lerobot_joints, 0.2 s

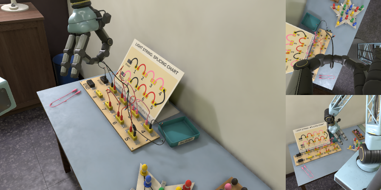R joints 45 18 44 139 127 -39 47, 467 -123 391, 0 -30 -95, -100 9 -3, 0, tips 0 -13 157, 30 120 161, 0 7 161, -30 117 163. Torso joints 711. Base. Camera -15 -559 751, 70 36 -61, 52 -85 9
{"j1.pos": 45.1, "j2.pos": 18.4, "j3.pos": 43.6, "j4.pos": 139.0, "j5.pos": 127.5, "j6.pos": -39.3, "j7.pos": 47.5, "grip.pos": 0, "thumb_x.pos": 0.0, "thumb_y.pos": -12.7, "thumb_z.pos": 157.4, "index_x.pos": 30.3, "index_y.pos": 119.6, "index_z.pos": 161.2, "middle_x.pos": 0.0, "middle_y.pos": 6.9, "middle_z.pos": 161.2, "ring_x.pos": -30.3, "ring_y.pos": 117.2, "ring_z.pos": 163.2, "t1.pos": 710.9, "forward.pos": 0.0, "left.pos": 0.0, "turn_left.pos": 0.0}

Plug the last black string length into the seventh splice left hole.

{"j1.pos": 36.6, "j2.pos": 17.8, "j3.pos": 41.6, "j4.pos": 139.7, "j5.pos": 118.8, "j6.pos": -45.2, "j7.pos": 58.5, "grip.pos": 0, "thumb_x.pos": 0.0, "thumb_y.pos": -10.6, "thumb_z.pos": 156.3, "index_x.pos": 30.3, "index_y.pos": 117.0, "index_z.pos": 163.6, "middle_x.pos": 0.0, "middle_y.pos": 0.6, "middle_z.pos": 157.4, "ring_x.pos": -30.3, "ring_y.pos": 117.1, "ring_z.pos": 163.3, "t1.pos": 710.8, "forward.pos": -0.1, "left.pos": 0.0, "turn_left.pos": 0.0}
